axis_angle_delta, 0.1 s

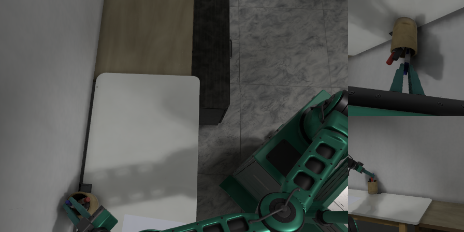R 628 762 146, 81 14 -57, -11 99 9, 13. Camera 397 538 1112, 23 -19 -96, -67 -74 -1

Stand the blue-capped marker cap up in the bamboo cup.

position: -0.1 0.1 -0.7; rotation: 0.01 0.53 0.85 0.1; gripper: 0.0
